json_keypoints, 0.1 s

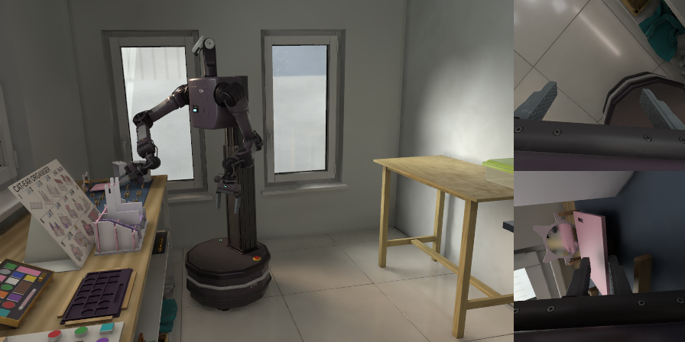R 558 -148 781, 77 -44 -46, -39 23 -89, 23. L 245 371 692, 17 3 -99, 17 -99 0, 110. Base. Camera 1200 1747 1251, -62 -75 -22, -76 64 -3
{"right": {"points": [465.9, -95.0, 835.3, 566.9, -153.3, 799.7, 549.9, -143.4, 761.4]}, "left": {"points": [224.5, 367.3, 810.2, 255.7, 306.9, 691.9, 233.4, 435.0, 692.0]}, "base": [0.0, 0.0, 0.000]}

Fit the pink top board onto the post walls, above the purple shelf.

{"right": {"points": [464.2, -94.4, 840.3, 566.9, -153.6, 811.9, 552.0, -144.8, 772.4]}, "left": {"points": [224.5, 367.0, 810.2, 255.7, 306.7, 691.8, 233.4, 434.8, 692.0]}, "base": [0.0, -0.2, 0.000]}
